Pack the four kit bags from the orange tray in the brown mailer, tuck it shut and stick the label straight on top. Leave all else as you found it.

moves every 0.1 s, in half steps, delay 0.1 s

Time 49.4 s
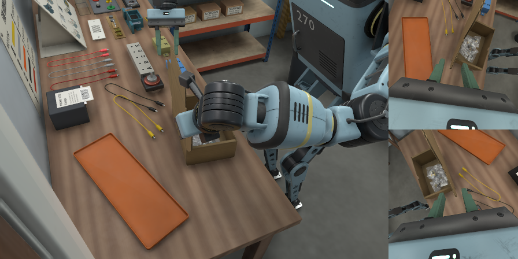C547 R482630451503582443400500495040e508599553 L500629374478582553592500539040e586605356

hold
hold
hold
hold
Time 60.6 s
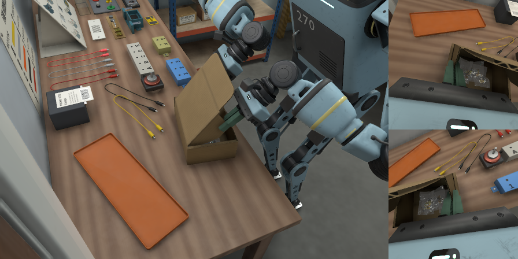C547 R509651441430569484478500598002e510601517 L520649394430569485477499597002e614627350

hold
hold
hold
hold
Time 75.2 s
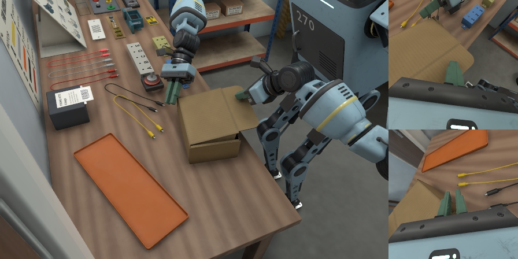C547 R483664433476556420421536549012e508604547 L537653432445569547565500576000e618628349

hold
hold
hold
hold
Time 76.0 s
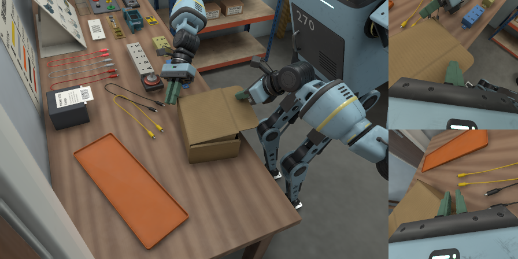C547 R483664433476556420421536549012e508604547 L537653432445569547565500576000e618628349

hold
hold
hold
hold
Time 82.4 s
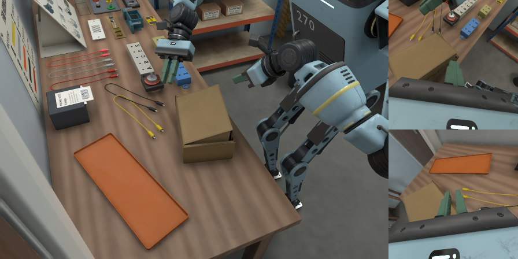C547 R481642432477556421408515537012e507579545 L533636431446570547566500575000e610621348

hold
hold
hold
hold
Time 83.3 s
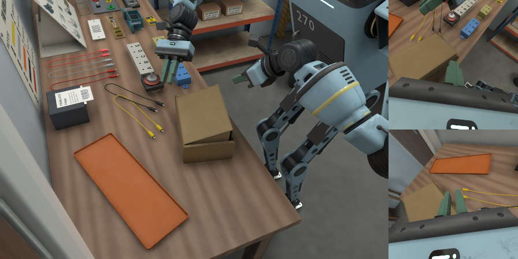C547 R481643432477556421408515537012e507579545 L533636431446570547566500575000e610621348

hold
hold
hold
hold
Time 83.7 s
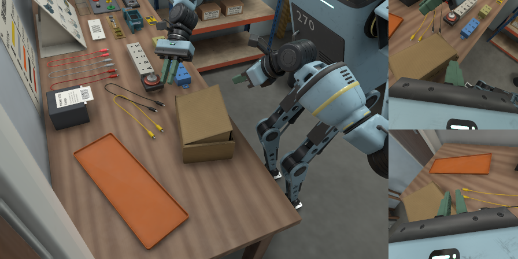C547 R481643432477556421408515537012e507579545 L533636431446570547566500575000e610621348

hold
hold
hold
hold
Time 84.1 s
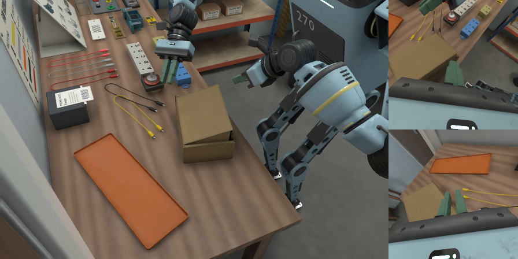C547 R481643432477556421408515537012e507579545 L533636431446570547566500575000e610621348

hold
hold
Re499508504
Re498526510
Re499536518
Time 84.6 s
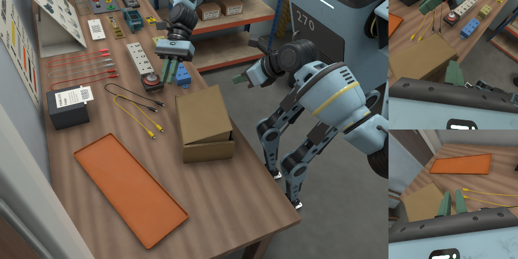C547 R481643432477556421408515537012e507581546 L533636431446570547566500575000e610621348

R498498502e499544516
Re501550518
Re501552515
Re503554515
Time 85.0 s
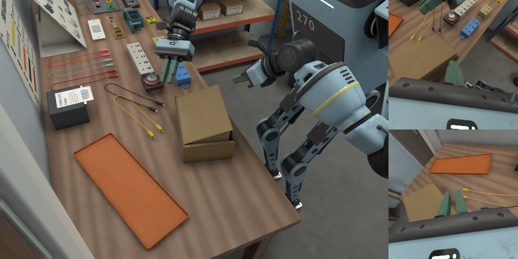C547 R481642432477556421409515538012e507591549 L533637431446570547566500575000e610621348

R500500500500500502500e506556511
Re508556510
R498500502e509556508
Re510558502
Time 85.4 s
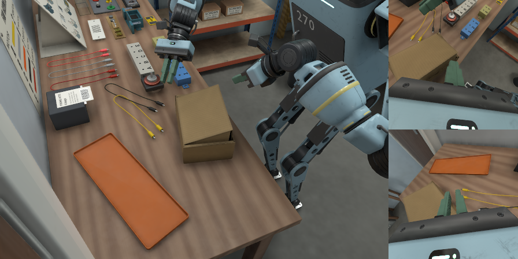C547 R481643432476556421408514537012e509603552 L533637431446570547566500575000e610621348

Re512558500
R500498500e515556499
Re511536498
hold
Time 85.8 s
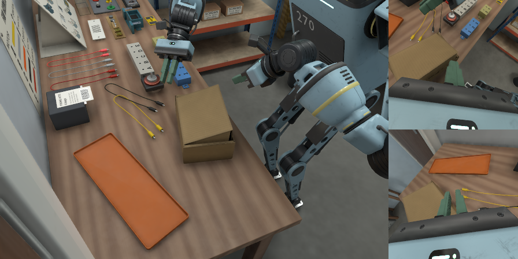C547 R481643432476556421408515537012e511614552 L533636431446570547566500575000e610621348

hold
hold
hold
B500499501
B500495508
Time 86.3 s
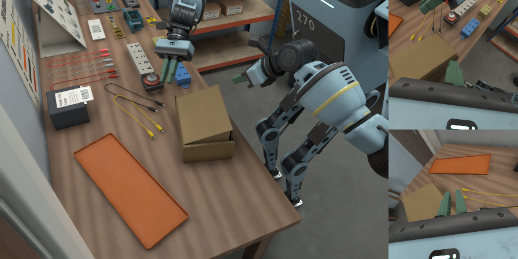C547 R481643432476556421408514537012e511614551 L533636431446570547566500575000e611621348

B500488521
B500480535
B500474545
B500470552
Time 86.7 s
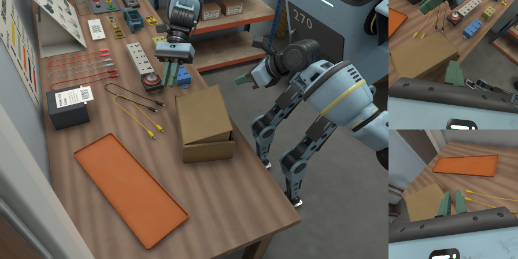C547 R484643426484556419405514529012e502614547 L536636430442569542558500581000e620621354

B499468554
B499470551
B500474545
B500479536
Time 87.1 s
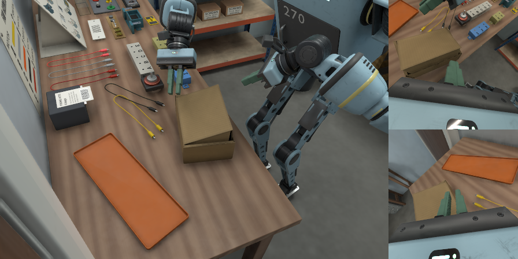C547 R489642417497556417402515514012e489614540 L540636429436570532545500589000e636621367

B500487524
B500495510
hold
hold
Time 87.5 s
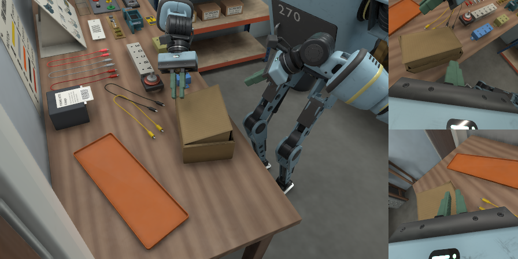C547 R491643414500556417402515510012e486614537 L542636428434570529541500591000e639621371

hold
hold
hold
hold
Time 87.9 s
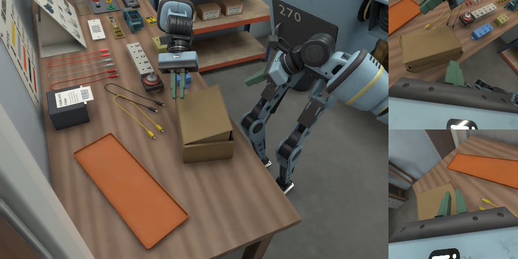C547 R491643414500556417402515510012e486614537 L541636428434570530541500591000e639621371

R459502517502496513538 L480506494500514500500
R419502534507492526500 L458510489500528500500
R398502544508490531500 L448512487500534500500
R401502543508488531500 L451512486500536500500
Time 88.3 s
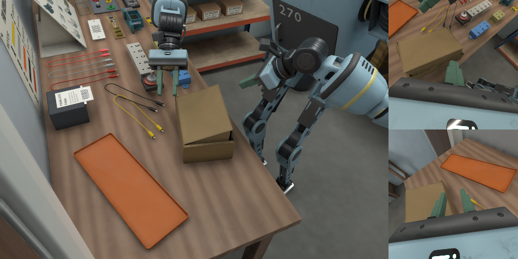C547 R477643420495559419400499505047e484610542 L534638426440570540556500583000e634621371

R404502542508488531500 L454512485500536500500
R405502540508488531500e495478522 L454510485500534500500
R402502541507490533500e495482518 L455512488500534500500
R402500541506490532500e497488514 L456514486500534500500
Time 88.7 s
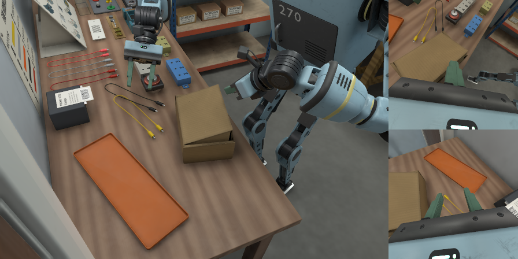C547 R456643429488561422403476496050e483606547 L524641423453570554576500566000e623621374

R403502544508490531500 L466526487500534500500
R404498540508488531500 L480540487499530502500
R404502540507488533500 L497556492497524501500
R407506540507490533500 L507562495497520501500
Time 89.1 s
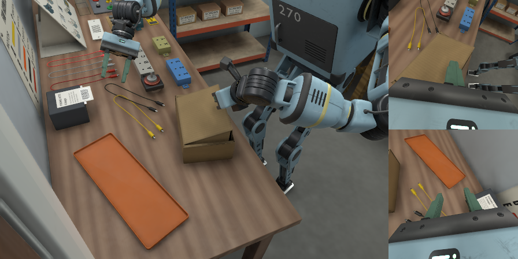C547 R435644438480562424412454485050e483605548 L520650421467570563588500547000e614623378

R427524536507490533500 L512558499500516500500
R449544528507488533500 L512556499498512499500
R478574520510490532500 L507546499
R501582512508492531500 L503534499
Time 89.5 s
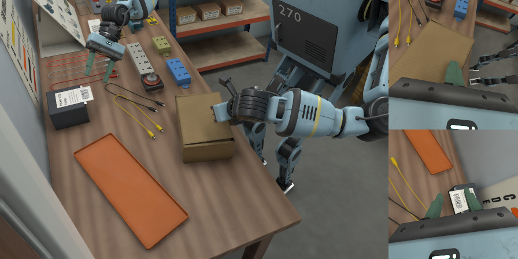C547 R424653445471561426427436475050e484610548 L522661421473571565592500539000e614627380

R509556505503494520500 L500518500500500500500
hold
R500502500
hold
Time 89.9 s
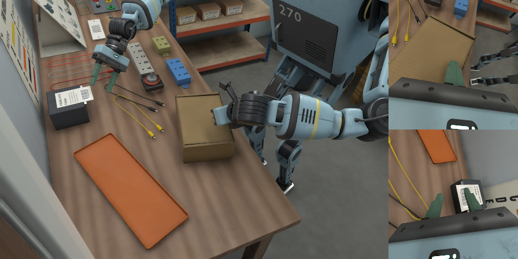C547 R425660445468559426434430472050e485613549 L522662421472570566592501538000e614628380

hold
hold
hold
hold
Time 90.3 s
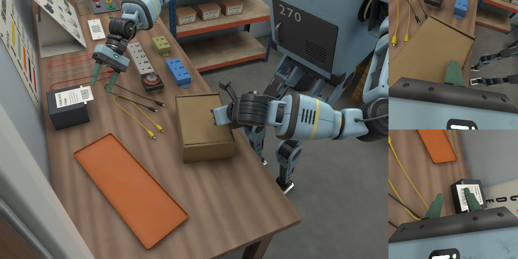C547 R425660445468559426434430472050e485613549 L522662421472570566592501538000e614628380

hold
hold
hold
hold
R477502492 L494480490
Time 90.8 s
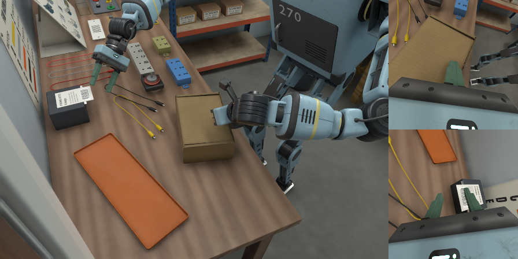C547 R425660445468559426434430472050e485613549 L522662421472570566592501538000e614628380

R455504488 L484452478
R451502486 L467446460
R461500489 L456466446
R472494492500502500500 L449478437
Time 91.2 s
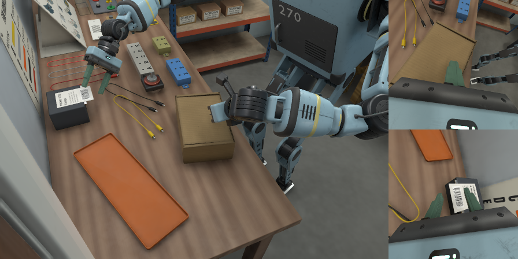C547 R417661443469560426434431472050e486614539 L517654414473571565592500539000e608622380

R482488495 L447480436
R492490498 L449480437
L454482442
R500502500 L470488462
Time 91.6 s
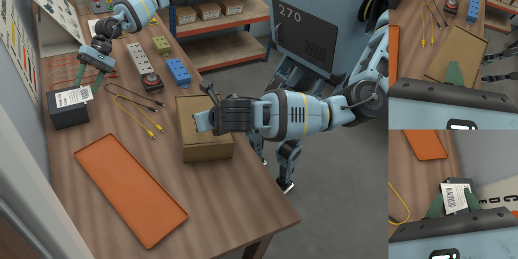C547 R414659442468560426433431473050e486614536 L506649401473571565592500538000e593613385

hold
hold
L501502498
hold
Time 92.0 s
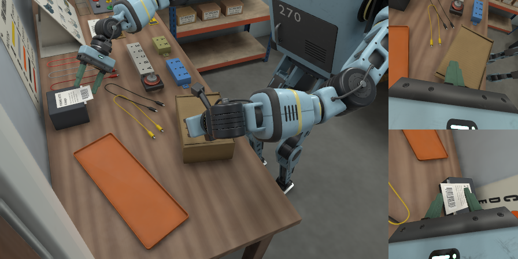C547 R414659442468559426433430473050e486614536 L503648397473571565592500538000e591611386

L498502499502500501500
hold
R500500500500500500460 L500500500
R500500500500500500460
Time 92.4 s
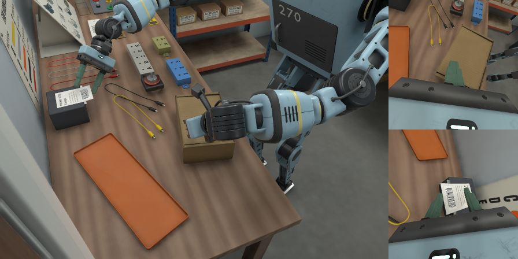C547 R414659442468559426433430473050e486614536 L503649397473570566592500538000e591611387

R500500500500500500460
R500500500500500500470
hold
hold
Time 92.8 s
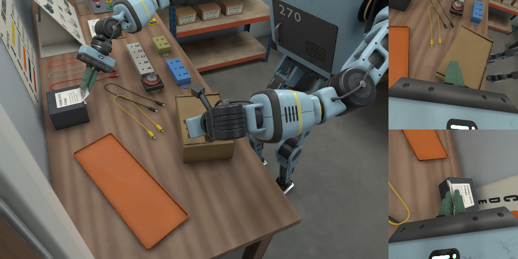C547 R414659442468560426434430473001e486614536 L503649397473570566592500538000e591611387

R498494499
R495470497
R491446495
R488430496
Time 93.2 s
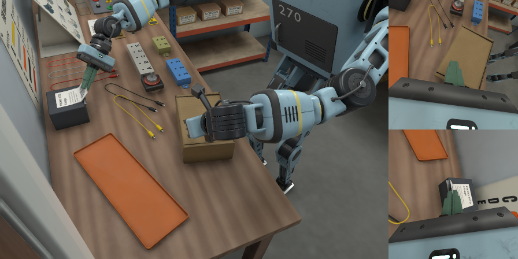C547 R413654442468560426434430472000e485611536 L503649397473570566592500538000e591611387

R495424497
R510418494
R529420488500502500500
R561448482500504500500
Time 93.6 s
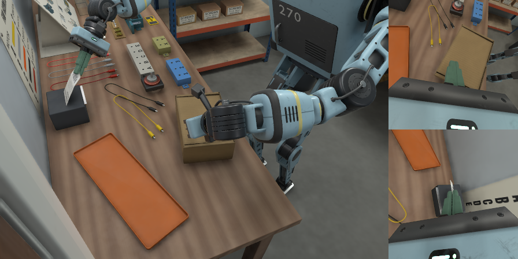C547 R414638440468559426433430473000e483602539 L503649397473570566592500539000e591611387

R588480478501506498500
R599500475501508498500
R602502472500508500500
R602506472500508500500
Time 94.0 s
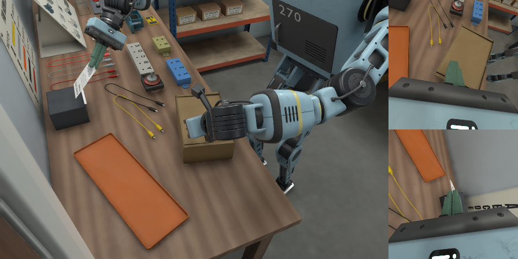C547 R432633435464560428432430476000e482599547 L503649397473570566592500538000e591612387

R600506473501508498500e501502498
R602504474499506497500e501506489
R600502473498506499500e502510483
R602506474500508500500
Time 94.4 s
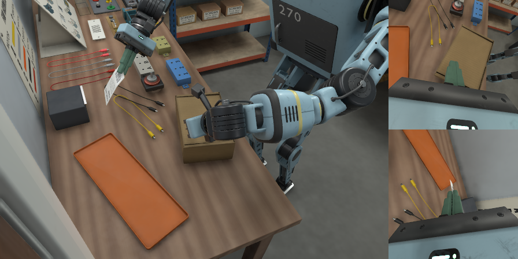C547 R454634430460560430431431480000e482601545 L503649397473570566592500539000e591611387

R600504473500508500500
R599506475501508498500
R599504475501506498500
R602504474500506500500
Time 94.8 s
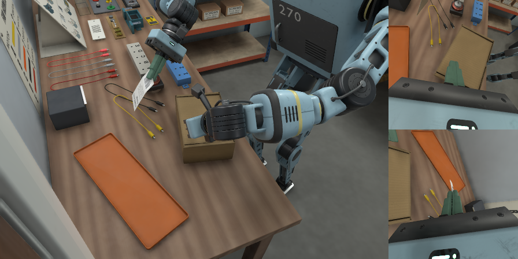C547 R476635424456560433430431484000e484605536 L503649397473570566592500538000e591611387

R600504473500508500500e515512433
R602506474500508500500e518508426
R599504475502506501500
R602506474503506499500
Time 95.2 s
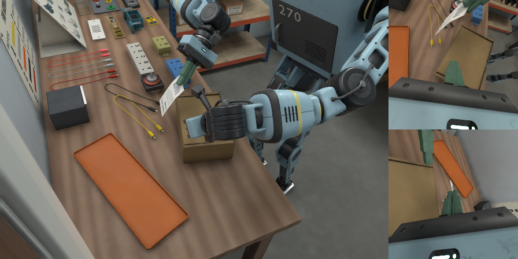C547 R498636419453559435429430488000e488607521 L503649397473570566592500538000e591612387

R592504476501508498500
R552504487
R515502497
L499500502
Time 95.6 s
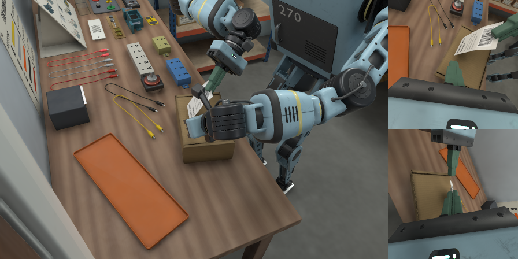C547 R513636415450560437429431491000e492609510 L503649397473570566592500538000e591612386

R500500500
R500506500
R496526498500498500500
R496546500 L498504508
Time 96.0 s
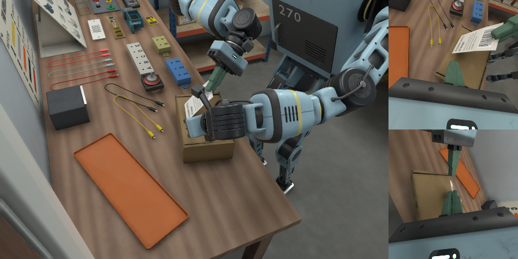C547 R513637415451560437429431490000e492610511 L503648397473570566592500538000e591612386

R508550502 L489514539
R523546503 L481524567
R529546506 L478530577498498499500
R525548504e513520493 L482530569
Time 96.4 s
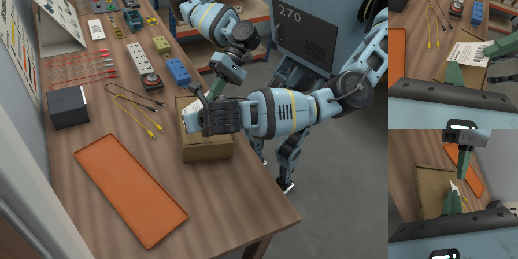C547 R516648415451560437429431490000e495617511 L500652407473571565592500539000e591616388

R520552501e506496488 L488528550
R513550500e501480485 L492528528
R504530500e498484490 L497530514
L499528511
